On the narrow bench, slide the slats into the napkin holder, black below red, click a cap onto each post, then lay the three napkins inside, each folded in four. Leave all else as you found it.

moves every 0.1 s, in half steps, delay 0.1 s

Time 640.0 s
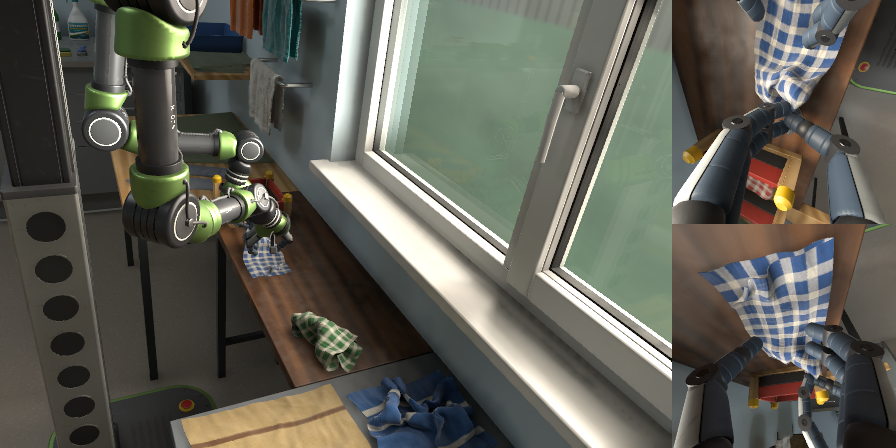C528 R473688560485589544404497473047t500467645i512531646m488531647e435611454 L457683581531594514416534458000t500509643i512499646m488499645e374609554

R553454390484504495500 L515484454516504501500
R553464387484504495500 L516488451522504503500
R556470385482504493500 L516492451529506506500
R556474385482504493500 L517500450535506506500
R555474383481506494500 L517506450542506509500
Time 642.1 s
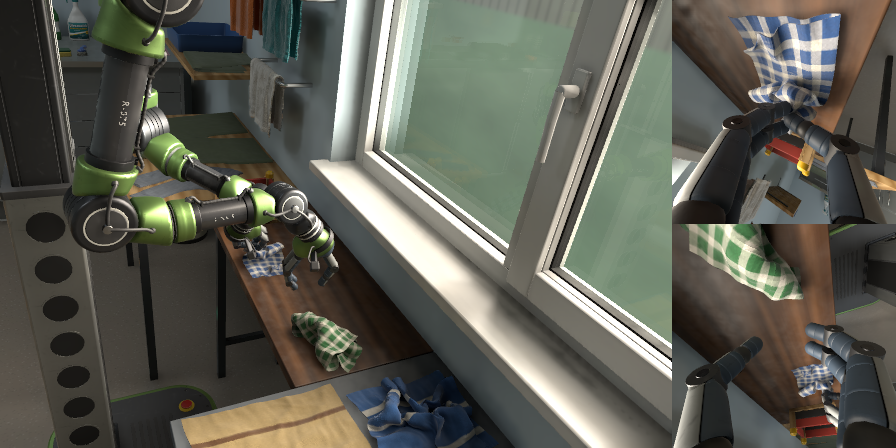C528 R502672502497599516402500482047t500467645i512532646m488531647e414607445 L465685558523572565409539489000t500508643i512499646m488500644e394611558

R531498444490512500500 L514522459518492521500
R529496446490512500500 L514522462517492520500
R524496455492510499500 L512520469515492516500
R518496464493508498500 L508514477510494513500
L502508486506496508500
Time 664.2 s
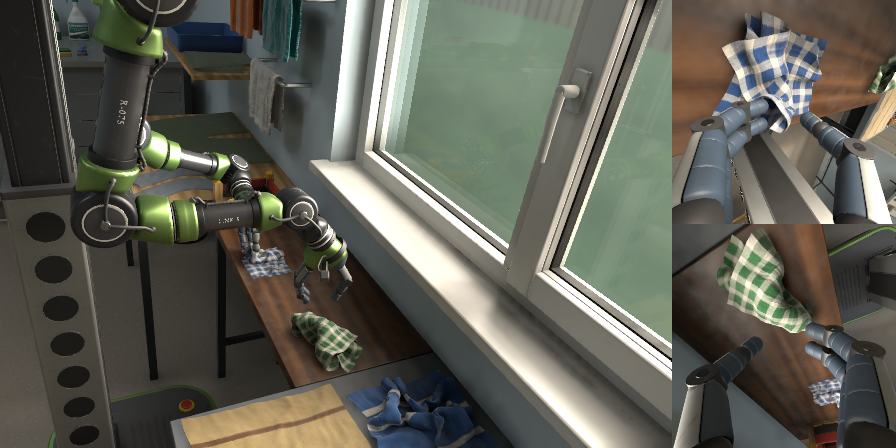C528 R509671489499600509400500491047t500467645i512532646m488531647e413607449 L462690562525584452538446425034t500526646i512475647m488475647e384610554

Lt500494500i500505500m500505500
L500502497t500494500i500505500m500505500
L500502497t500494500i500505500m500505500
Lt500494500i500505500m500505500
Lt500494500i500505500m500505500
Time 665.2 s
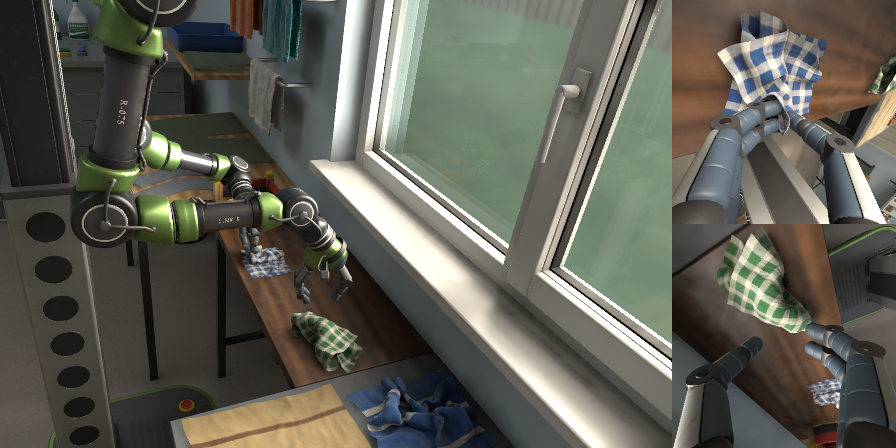C528 R509671489499600509400500491047t500467645i512532646m488531647e413607449 L462690562525584452538446425000t500508646i512490647m488490647e385610554

Li500506500m500506500
Li500507499m500507499
Lt500495498i500504498m500504498
Lt500483491i500513493m500513493
Lt500472483i500522488m500522488
Lt500466476i500528484m500528484
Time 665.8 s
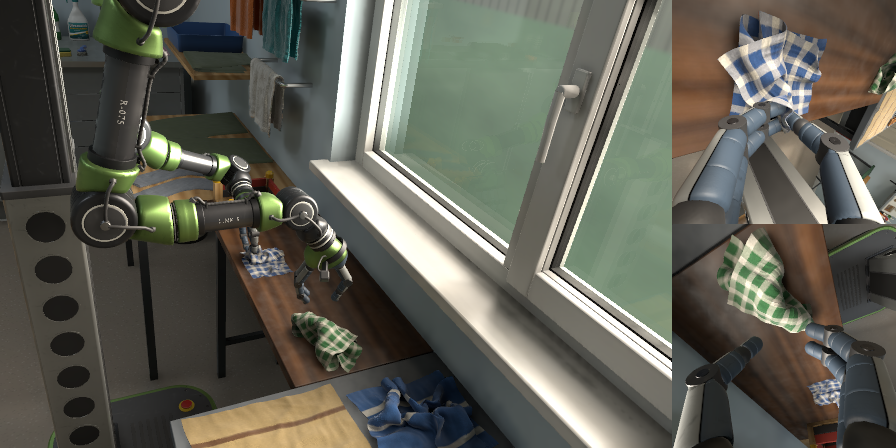C528 R509671489499600509400500491047t500467645i512532646m488531647e413607449 L463690562525584452538446425000t500505647i512494648m488493648e384610554

hold
hold
hold
L499492498505500504500
L498482497512500506500
L497468492523500510500
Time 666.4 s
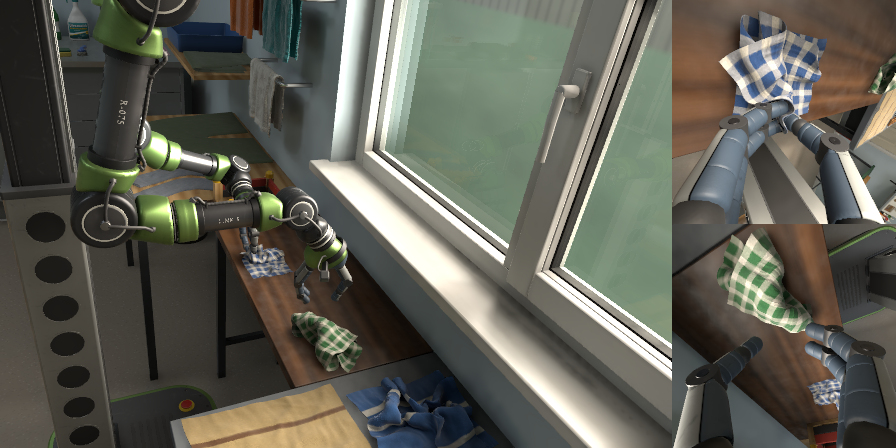C528 R509671489499600509400500491047t500467645i512532646m488531647e413607449 L463690562525584452538446425000t500504646i512496647m488493647e384610554

L498460487531500514500
L498458481536502518500
L500462477540502520500
L504470475542502519500
L504480475542502519500
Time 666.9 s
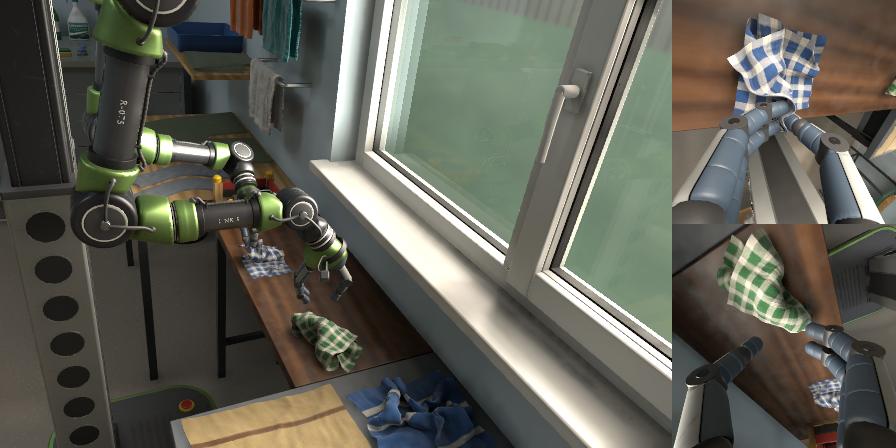C528 R509671489499600509400500491047t500467645i512532646m488531647e413607449 L462684560515594469542466416000t500504646i512496647m488494647e376609551

L505488474542502519500
L507496472542502519500
L506504471542502519500
L508508471540502517500
L507510472538500517500i500525485
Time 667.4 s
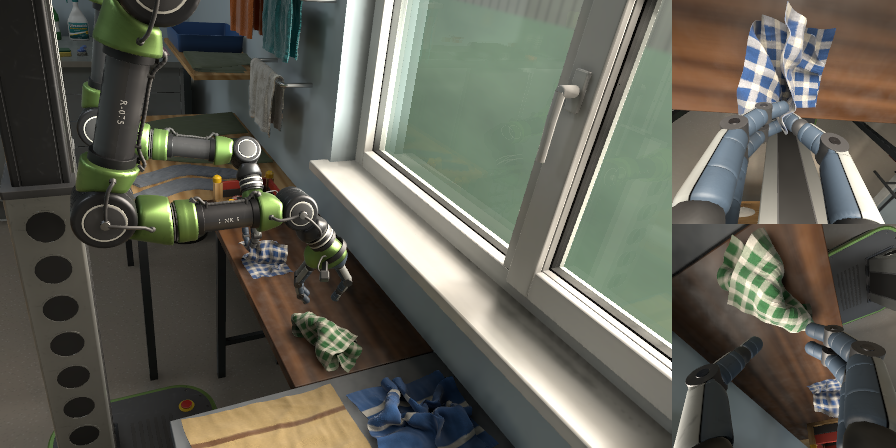C528 R509671489499600509400500491047t500467645i512532646m488531647e413607449 L463682555501600498543497410000t500504646i512497647m488494647e372609555

L508510474535500514500
L504510479530500513500
L505508484522500509500
L503504490515500506500
hold
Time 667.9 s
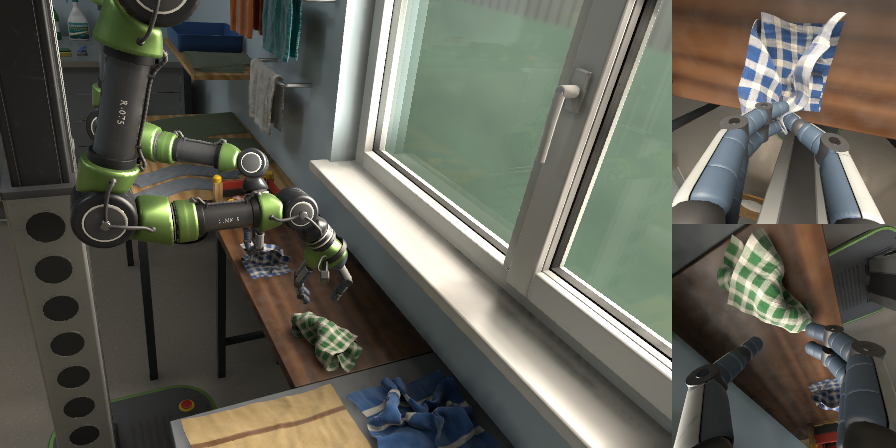C528 R509671489499600509400500491047t500467645i512532646m488531647e413607449 L464684551491597520541522412000t500504646i512497647m488494647e377610560

hold
hold
hold
hold
L499506496507500502500
L500514493515500506500
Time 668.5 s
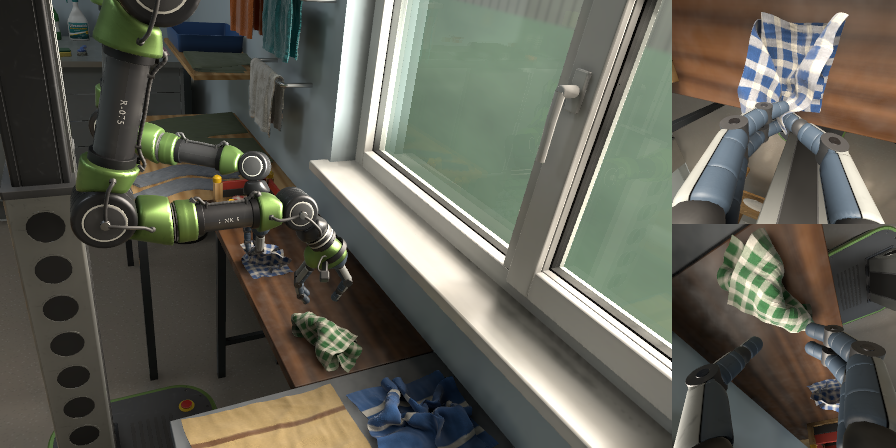C528 R509671489499600509400500491047t500467645i512532646m488531647e413607449 L464684551489597524541526413000t500504646i512497646m488494647e379610560

L502524486527500512500
L502532483535500516500
L504536482538500517500
L504536482535500516500
L504530485530500513500
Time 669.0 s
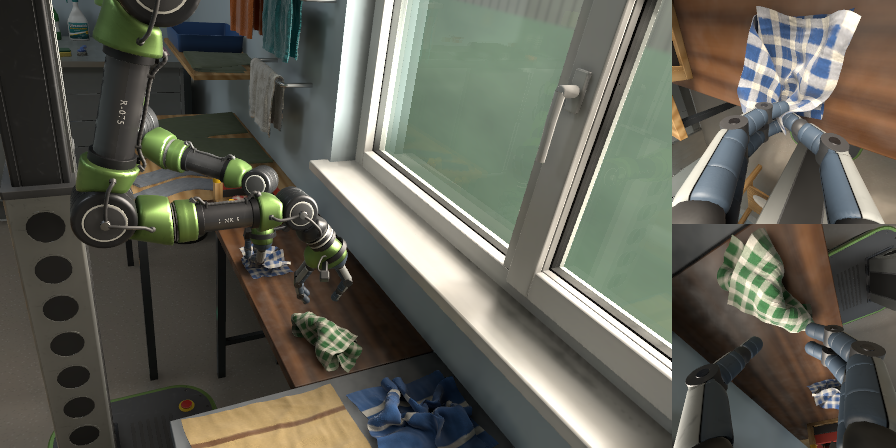C528 R509671489499600509400500491047t500467645i512532646m488531647e413607449 L465690549481589542538546419000t500504646i512497646m488494647e386611560

L502524489522500509500
L500514493514500505500
hold
hold
hold
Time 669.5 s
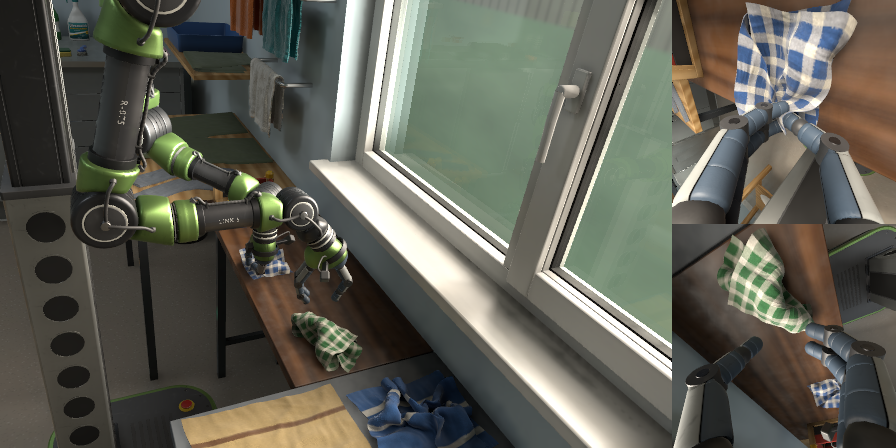C528 R510671489499600509400500491047t500467645i512532646m488531647e413607449 L465693547476582552535557426000t500504646i512497646m488494647e395611558

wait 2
Lt500471480i500521488m500524487
Lt500487490i500508494m500511493
Lt500506498i500492499m500495499
Lt500513500i500486501m500489500
Lt500515501i500484502m500487501
Lt500511501i500490501m500491501
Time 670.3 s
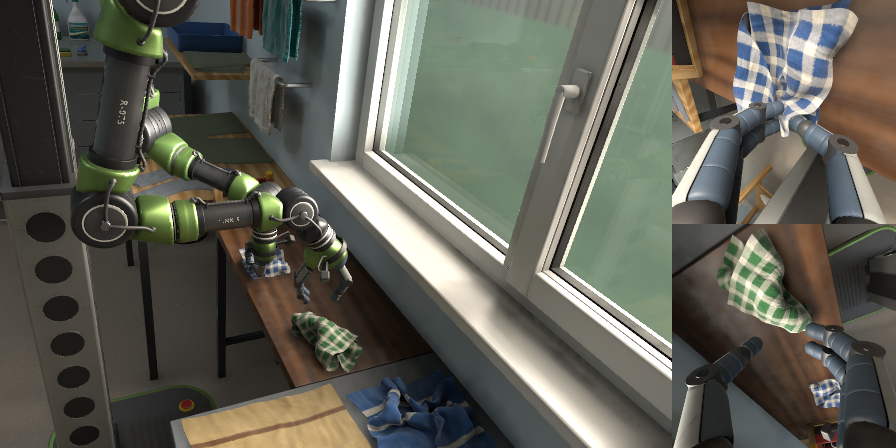C528 R509671489499600509400500491047t500467645i512532646m488531647e413607449 L465693547476582552535557426007t500512645i512489646m488488646e395611558

Lt500504500i500496500m500497500
hold
Lt500499500i500501500
Lt500497499i500502499m500502499
Lt500494498i500504499m500504499
Lt500493498i500505499m500505499
Lt500496498
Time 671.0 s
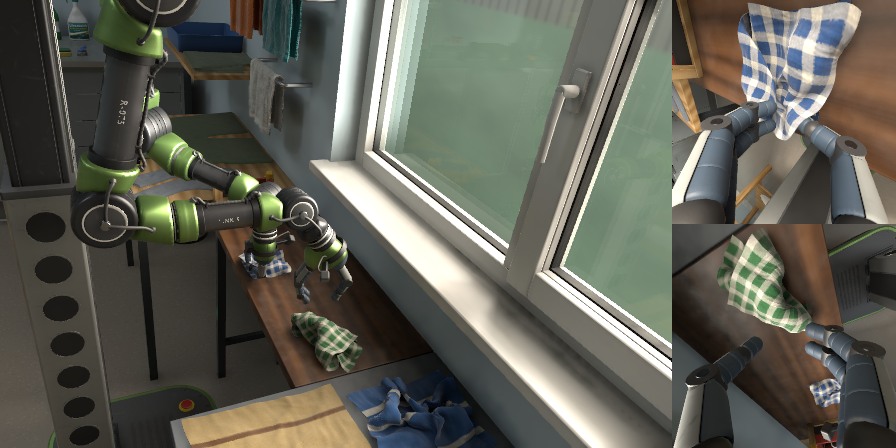C528 R509671489499600509400500491047t500467645i512532646m488531647e413607449 L465693547476582552535557426014t500515644i512485646m488485646e395611558

Lt500498500
Lt500501501
Li500499500m500499500
Lt500502501i500499501m500499501
hold
Li500499501
hold
L500494497
L503484490497500500500
L505468486492498496500
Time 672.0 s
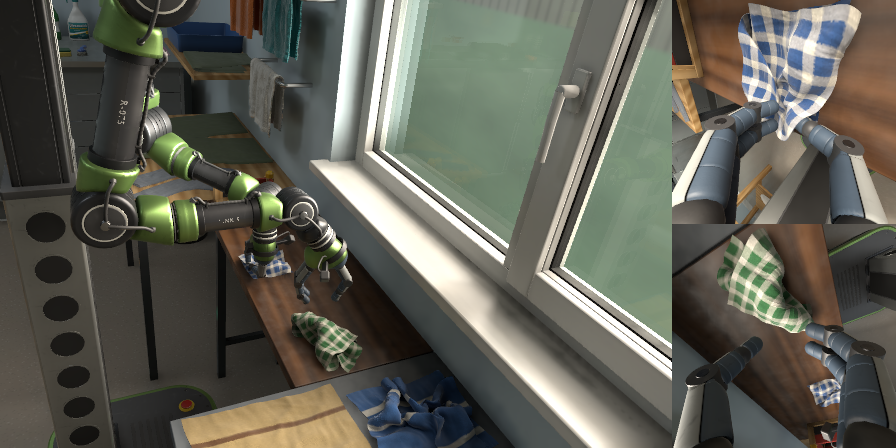C528 R509671489499600509400500491047t500467645i512532646m488531647e413607449 L465693547476582552535557426011t500514645i512486646m488487646e395611558

L505452486484496492500
L502446493476490488500t500501501
L498448504469486486500
L492454513467482482500
L490458520466482481500t500503500i500497500m500496500
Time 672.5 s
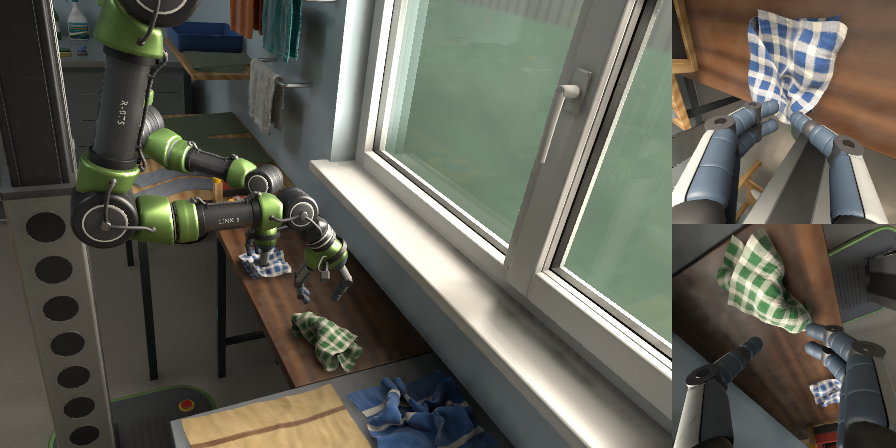C528 R510672489499600509400500491047t500467645i512532646m488531647e413607449 L466685545479590539542544421012t500515645i512486646m488487646e390611560

L488466527464480479500
L484474532466478478500
L480484537468478477500
L478490541469476476500
L478492541469476476500
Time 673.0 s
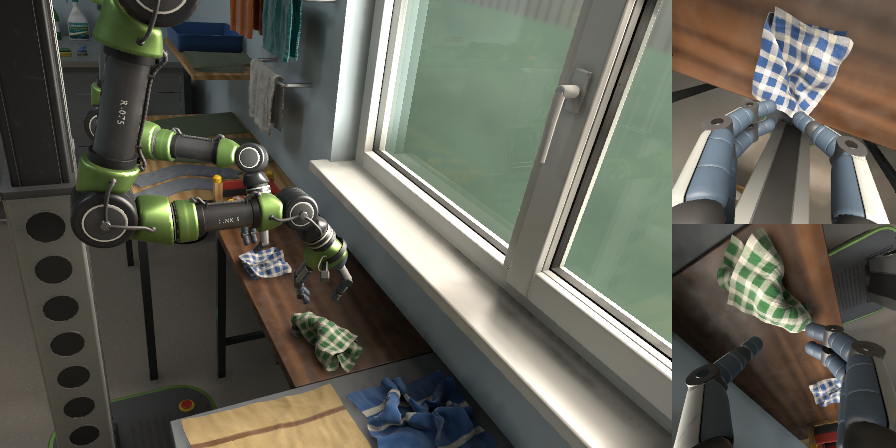C528 R509671489499600509400500491047t500467645i512532646m488531647e413607449 L464679550489598515558518421018t500518645i512483646m488483646e376610560

L477494542471476474500
L478494541474476475500
L480494540476478475500
L482496533479480478500
L488496527483484480500
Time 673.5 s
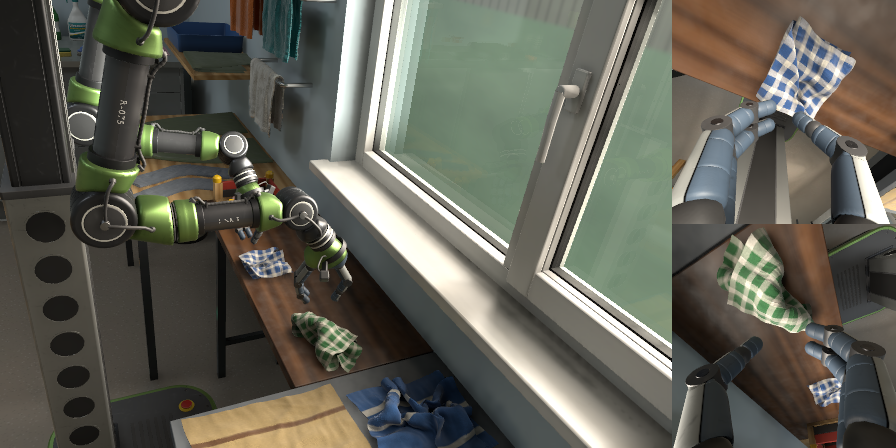C528 R509671489499600509400500491047t500467645i512532646m488531647e413607449 L460678558506600495571492430018t500518645i512483646m488483646e364607553

L490498517489490486500
L494498509494494492500
hold
hold
hold
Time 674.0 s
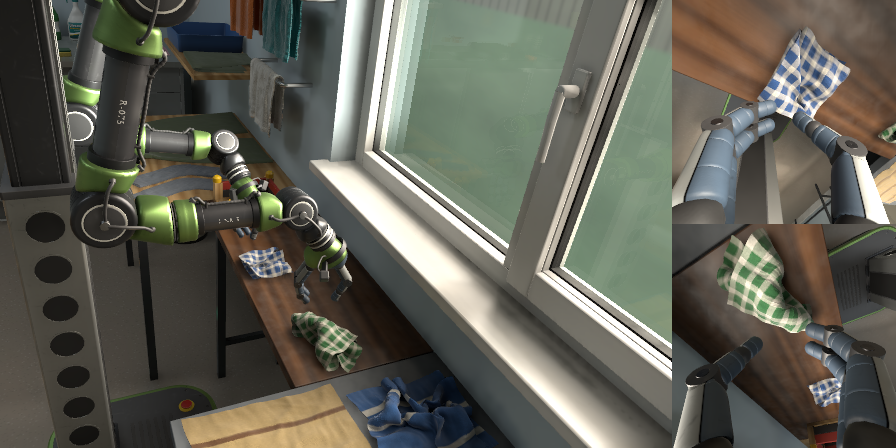C528 R509671489499600509400500491047t500467645i512532646m488531647e413607449 L459678561514598489574482435018t500518645i512483646m488483646e361605547

L498500501501508504500t500505500i500495500m500496500
L497502500503516508500t500511500i500489500m500489500
L497502500504526512500
L496502498506534515500
L496502498509540518500
L496502498510544520500
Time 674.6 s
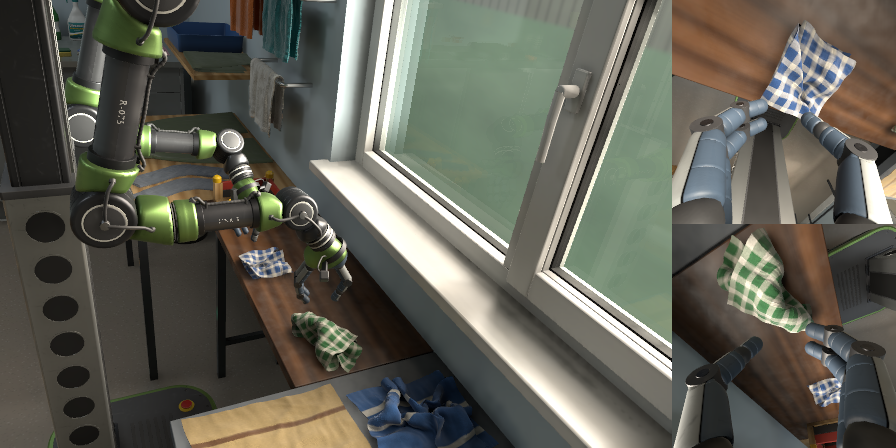C528 R509671489499600509400500491047t500467645i512532646m488531647e413607449 L459678561507599490567487427038t500528645i512473647m488473646e364606549

L495502496511544522500
L495502496513544520500
L495502496514544519500
L495502496513544518500
L494502495515544516500
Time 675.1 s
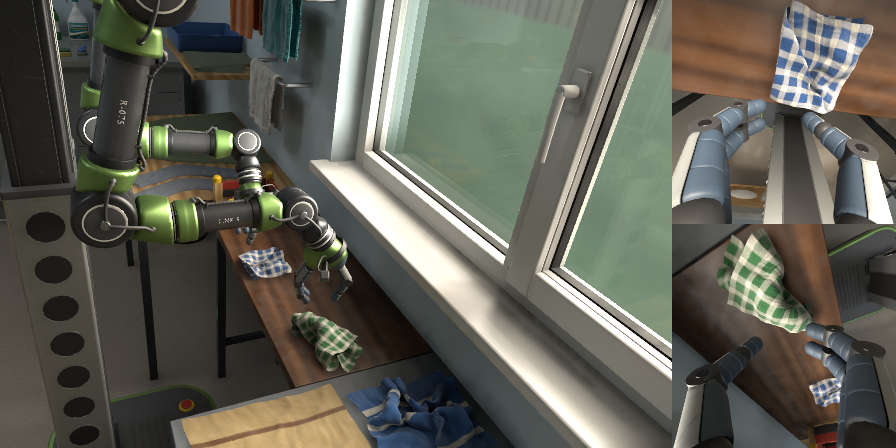C528 R509671489499600509400500491047t500467645i512532646m488531647e413607449 L458679560492600498544501410040t500529645i512472647m488472646e373609554

L494502495516544515500
L494502495518546514500
L494502495518546511500
L492506493518546507500
L492506493518544501500
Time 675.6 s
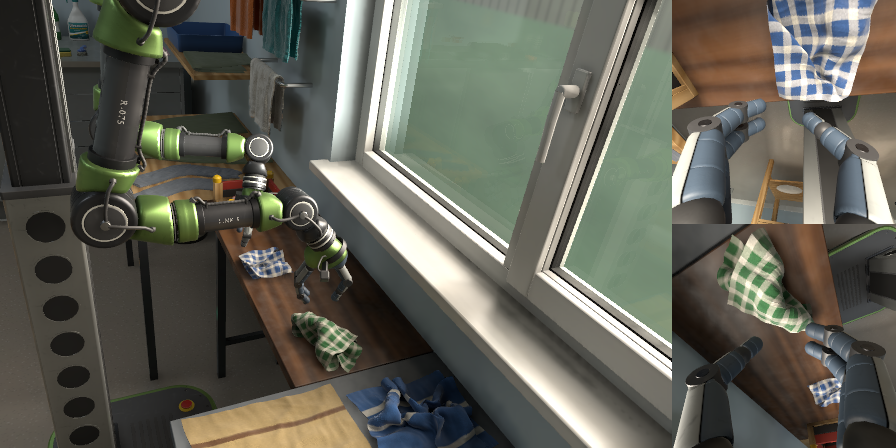C528 R509671489499600509400500491047t500467645i512532646m488531647e413607449 L456679560483598513514515402040t500529645i512472647m488472646e379610558

L491508494519546498500
L488508494519546496500
L488510494518546494500
L490510493517546492500
L491510494516546491500
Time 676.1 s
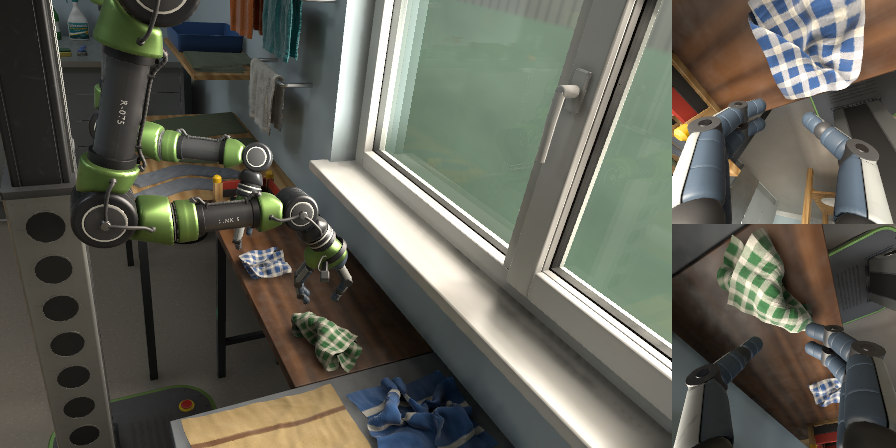C528 R509671489499600509400500491047t500467645i512532646m488531647e413607449 L455681559490595530483528405040t500529645i512472647m488472646e378610559

L491510494514546489500
L489510496514546489500
L489508496513546488500
L489510496513546488500
L489510496513546488500
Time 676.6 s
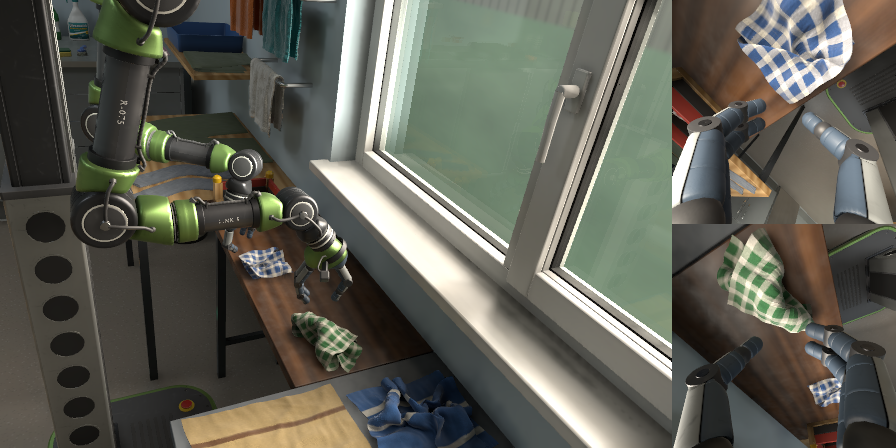C528 R509671489499600509400500491047t500467645i512532646m488531647e413607449 L454683558508591540458539418040t500529645i512472647m488472646e373609562

L489510496512546486500
L488508497512546486500
L488510497511548484500
L489510498508548484500
L492516499506548485500
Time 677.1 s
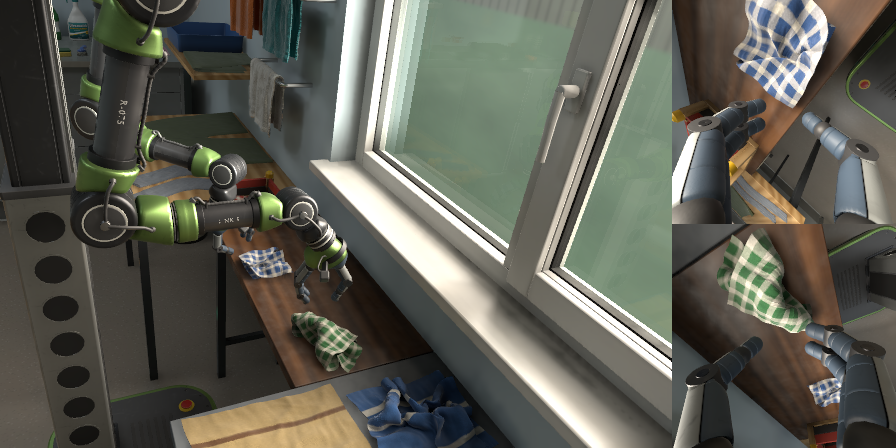C528 R509671489499600509400500491047t500467645i512532646m488531647e413607449 L452685558529586542439550439040t500529645i512472647m488472646e366607566

L494518499503548488500
L496524501500548490500
L497528502497548492500
L497530502495546494500
L498528501495542496500
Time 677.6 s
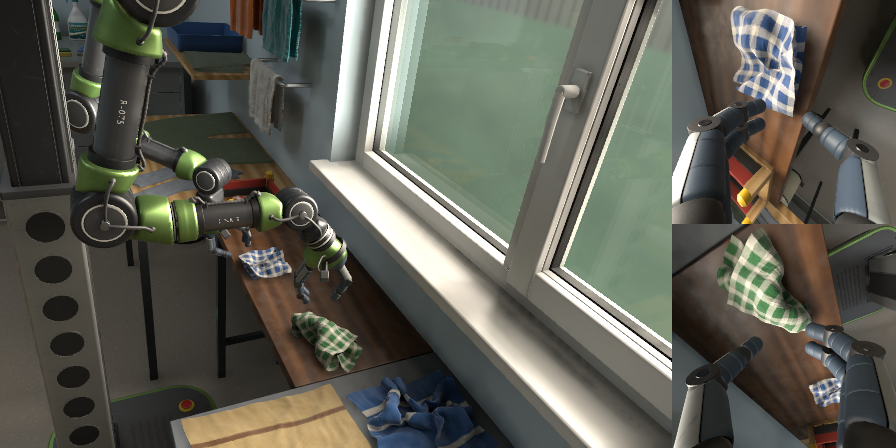C528 R509671489499600509400500491047t500467645i512532646m488531647e413607449 L452689558548582530427557462040t500529645i512472647m488472646e359605568

L498522501495534496500
L498518501496526498500
L500512500499516498500
hold
L500500500500504500500
